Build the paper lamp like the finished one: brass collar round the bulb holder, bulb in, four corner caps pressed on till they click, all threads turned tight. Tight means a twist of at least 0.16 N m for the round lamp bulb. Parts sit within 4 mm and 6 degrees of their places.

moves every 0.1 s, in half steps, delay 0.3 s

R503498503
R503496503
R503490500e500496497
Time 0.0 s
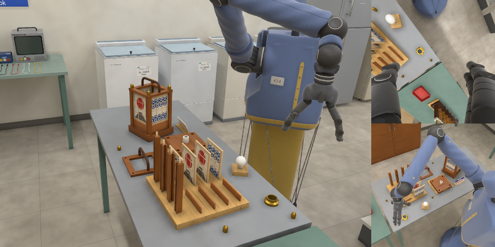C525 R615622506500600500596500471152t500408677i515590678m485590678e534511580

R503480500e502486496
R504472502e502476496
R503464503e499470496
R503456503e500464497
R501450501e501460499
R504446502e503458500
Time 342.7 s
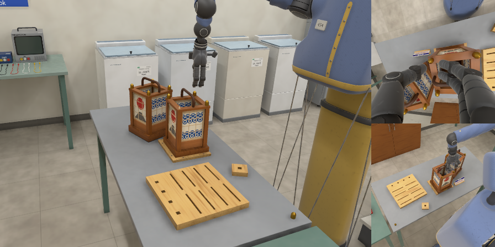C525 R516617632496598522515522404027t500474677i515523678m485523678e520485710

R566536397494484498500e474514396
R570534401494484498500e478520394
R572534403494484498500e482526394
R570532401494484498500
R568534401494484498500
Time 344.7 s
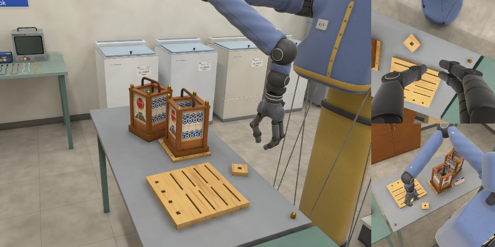C525 R583648528496600505566507425026t500475676i515523678m485524678e524509595

R564538405496484496500e551550429
R562546405494486496500
R553566417494488498500
R537590445496492500500
R519598470496494500500
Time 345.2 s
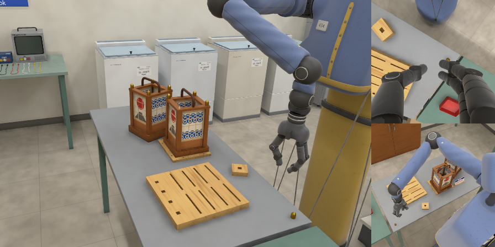C525 R599658503499600502576503435026t500475676i515523678m485524678e537522574

R506592490e508602506
R500576502e500604518
R498556506e500576516
R498534504
hold
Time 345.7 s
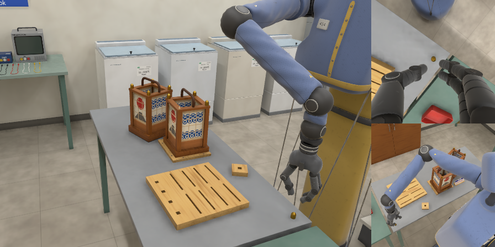C525 R607680489500600500581500441026t500475676i515523678m485524678e548542564

hold
hold
hold
hold
hold
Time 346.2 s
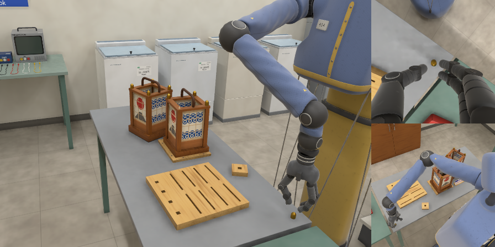C525 R607688490500600500580500441026t500475676i515523678m485524678e548552566

hold
R502500502
R500500502
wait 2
R502498502
hold
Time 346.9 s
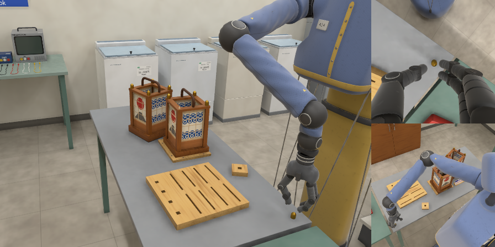C525 R607689490500600499580500441026t500475676i515523678m485524678e548552566

R500512500
R498528498
R498536500e506540506
R500536500e504558516
R500532500e504552516
R502526502
R502514500
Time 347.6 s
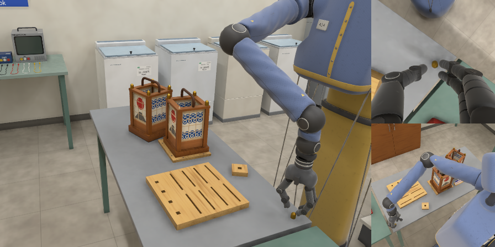C525 R606694490500600500580500441026t500475676i515523678m485524678e549556567

R504504500
hold
Rt500502500i500498500m500498500
Rt500510500i500490500m500489500
Rt500502500i500498500m500498500
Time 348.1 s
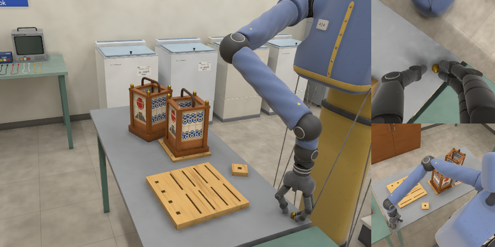C525 R606700490500600500580500441026t500475676i515523678m485524678e550564568

Rt500501500i500499500m500498500
Rt500505500i500495500m500495500
Rt500505500i500495500m500495500
Rt500505500i500495500m500495500
Rt500502499i500498499m500497499
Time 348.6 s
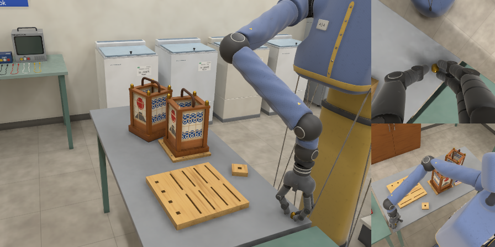C525 R606700490500600500580500441018t500479676i515519678m485519678e550564568

Rt500506498i500496498m500495498
Rt500509496i500493497m500493497
hold
Rt500509496m500492497
Rt500508497i500494498
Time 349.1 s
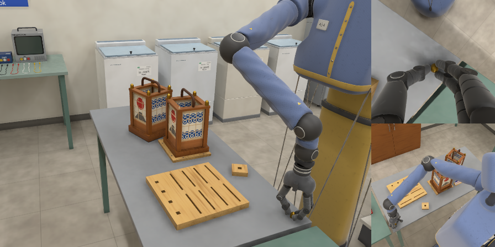C525 R606700490500600500580500441008t500484676i515514678m485514678e550564568

hold
hold
R502472500
R500440502
R496408506500502500500
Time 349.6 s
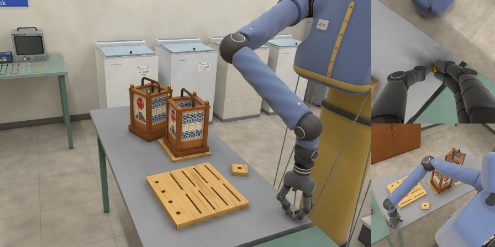C525 R606700490500600500580500441006t500485676i515513677m485514678e550564568

R486398518e464436517
R457408543502506500500e445436541
R431428569502510500500
R413444585502512500500
R409452587502512498500
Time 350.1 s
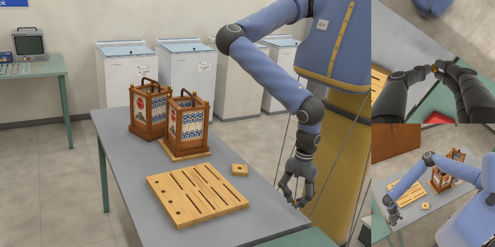C525 R605683491500600499580500440006t500485676i515513677m485514678e544554571

R411454587502512498500e428462605
R413454587502512500500e436458603
R411452586502512502500e442456605
R413454585502512500500e448464609
R413454583502512500500e454462609
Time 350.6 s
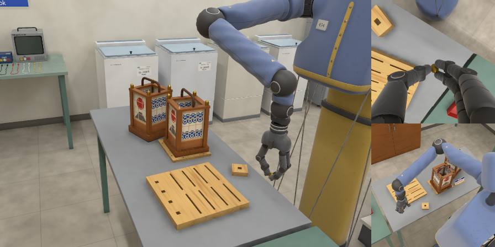C525 R583668512500600499574499432006t500485676i515513677m485514678e525542594

R413456583502514500500e460466611
R413454583500514500500e466464613
R415454583500512500500e472464614
R415454585502512500500e476462614
R415454583502512500500e482464614
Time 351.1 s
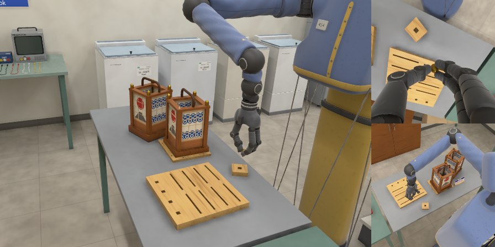C525 R559656534500600499565500424006t500485676i515513677m485514678e512531623

R415454583502512500500
R413450581500512500500
R415456583502512500500e500470606
R413452583502512500500e504466604
R415452583502512500500e508470600
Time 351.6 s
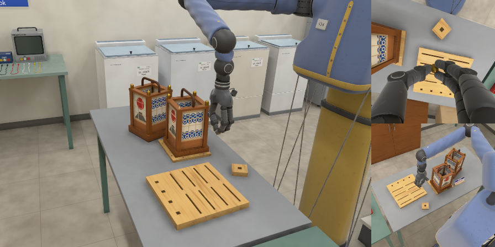C525 R535644557500600499556499417006t500485676i515513677m485514678e506521654

R413450583500512502500e512474600
R417456581502512502500e514478590
R419456577502512500500e517474580
R431468565502510500500e515462556
R447482551502508502500e511466536
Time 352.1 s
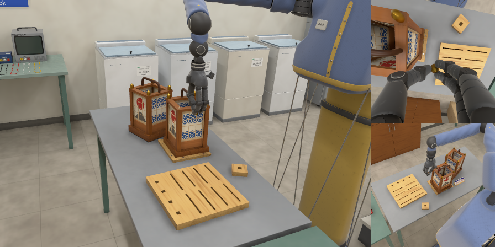C525 R512633579500600499547499412006t500485676i515513677m485514678e508513682

R472502526e506484518
R494520508
R502516498500500500500
hold
hold
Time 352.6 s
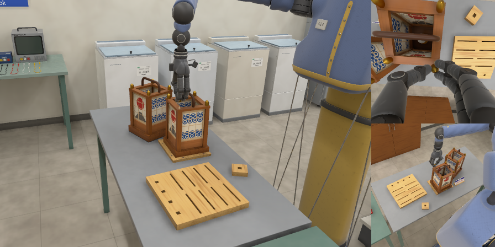C525 R495627595500600500540500408006t500485676i515513677m485514678e511505696

hold
R504496500
hold
hold
hold
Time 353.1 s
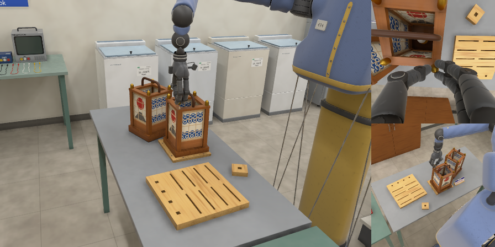C525 R495630595500600500540500408006t500485676i515513677m485514678e511507696

hold
hold
hold
R506496496
hold
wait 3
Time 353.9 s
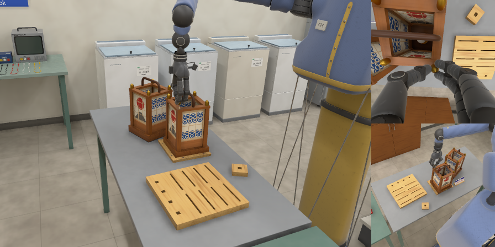C525 R495630595500600500540500408006t500485676i515513677m485514678e511507696

R506500496
R508502494
R508502494
R506502494
R504504496
R504504498
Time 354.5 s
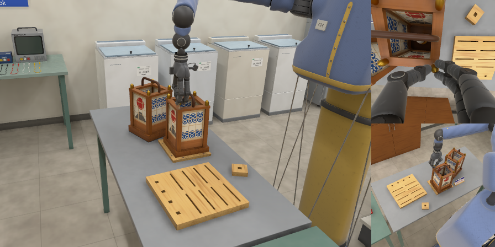C525 R496630594500600500540500408006t500485676i515513677m485514678e511507695

R504506500
R504506500
R502506500
R502506498
R504506498
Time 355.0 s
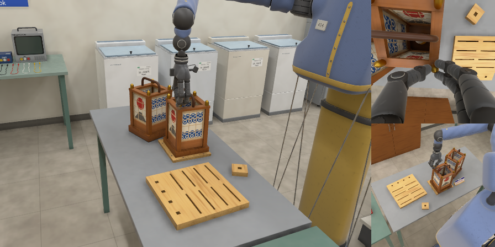C525 R496632594500600500540500408006t500485676i515513677m485514678e510508694

R504504500
hold
hold
hold
Rt500504498i500498499m500496498
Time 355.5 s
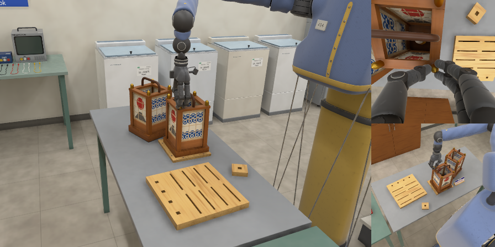C525 R496635594500600500540500408006t500485676i515513677m485514678e510509694

Rt500501500i500499500m500499500
Rt500498500i500502500m500502500
Rt500497500i500503500m500503500
Ri500503500
hold
Rm500501500
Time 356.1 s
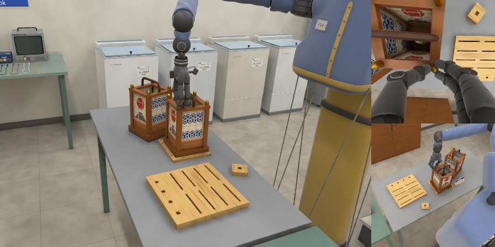C525 R496634594500600500540500408009t500483676i515514678m485515678e510509694

hold
R504496498
R504494498
R504492498504500502500e498488488
R504486498510500504500e495474462
R506482492516500506500i500501500m500501500e493464444
R508480486516500508500t500499500e495460432
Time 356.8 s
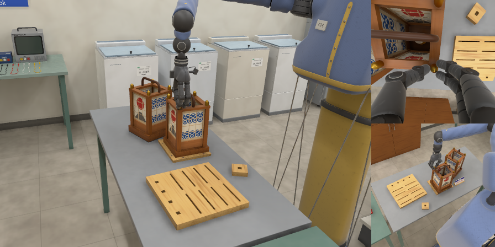C525 R496634594500600500540500408013t500482676i515517678m485517678e510509694

R510480480516500508500i500502500e497458428
R510482480516500506500e497464424
R510488480516500506500e499468422
R510494480514500506500e501472428
R510498484510500504500e501484448
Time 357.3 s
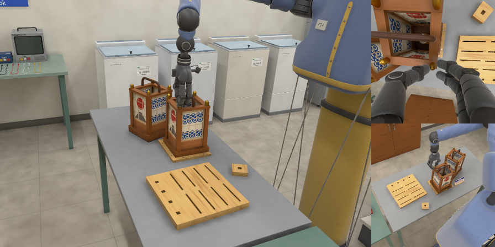C525 R497630591494599512539514409015t500481676i515518678m485518678e509497676

Re500494472
R504502500
R502506502
R504508500
R504506498
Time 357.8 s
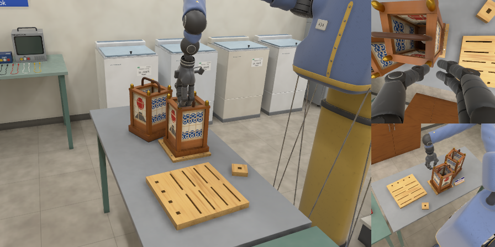C525 R498629588491597521539523411015t500481676i515519678m485518678e509493665

R504508496t500499501
R504512498
R504516500
R502518500
R502520500
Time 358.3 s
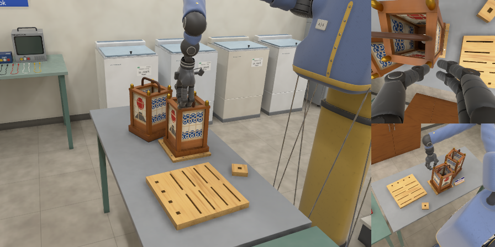C525 R498631588491597521539523411015t500481676i515519678m485518678e509493664

Rt500499502
hold
hold
hold
R504504504t500500502
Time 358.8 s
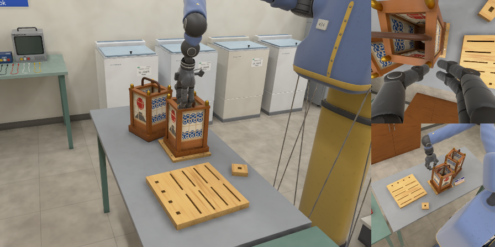C525 R498631587490597522538524411016t500480676i515519678m485518678e509494662

R504486504t500495502i500505500m500505500
R504468502t500484501i500513500m500514500e504484522
R506448500t500474500i500521500m500521500e512452510
R508428502498496500500t500478499i500522500m500522500e520426510
R512418508496490498500t500488499e519434530
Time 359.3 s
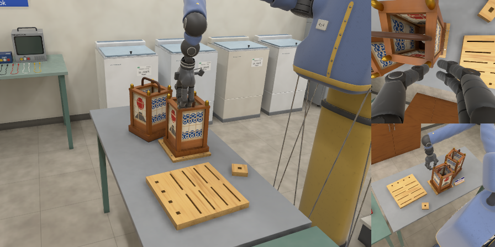C525 R498630588490597522539524411019t500479678i515520678m485519678e509494663

R514416520492482496500t500497499e519450564
R517420532490474494500e521460588
R517424538488468492500e522470596
R517424536488466490500e524474596
R517424532490468490500e526476590
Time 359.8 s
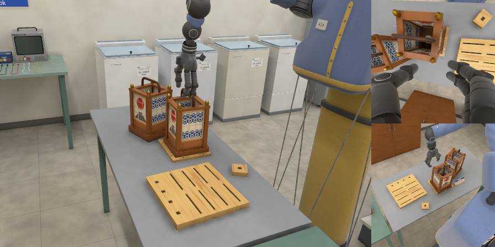C525 R500613590490598517545520413069t500453677i515544678m485544678e514478671

R517422530490468490500e529482585
R518426528492470490500e529484579
R516436526492472492500e527488568
R512468518496480494500
R508500510498490496500
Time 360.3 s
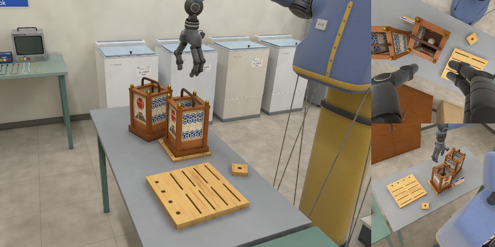C525 R503593599495600504570507429070t500453677i515545678m485545678e521469696

R504510502
hold
hold
hold
hold
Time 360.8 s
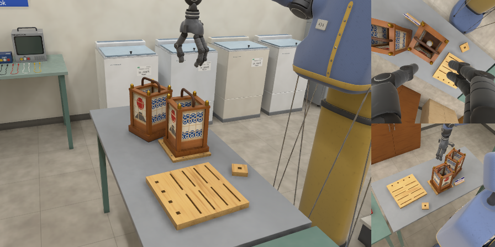C525 R505587604500600500580500440070t500453677i515545678m485545678e525468706

R504498500
hold
hold
hold
hold
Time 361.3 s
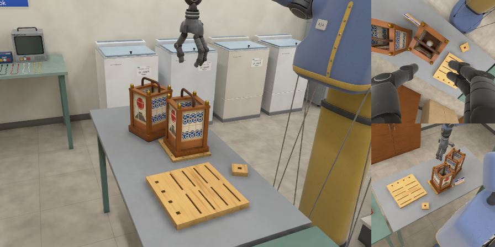C525 R506587604499600500580500440070t500453677i515545678m485545678e525468706

hold
hold
hold
hold
hold
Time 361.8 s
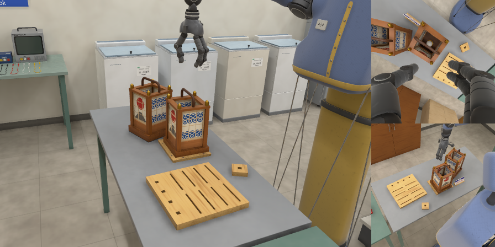C525 R505587604500600500580500440070t500453677i515545678m485545678e525468706

hold
hold
hold
hold
hold
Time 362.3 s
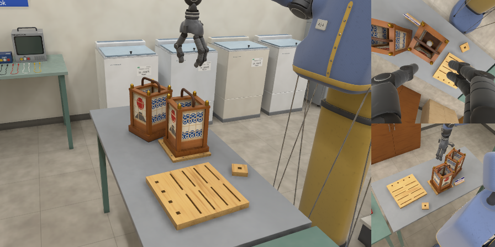C525 R505587604500600500580500440070t500453677i515545678m485545678e525468706

done
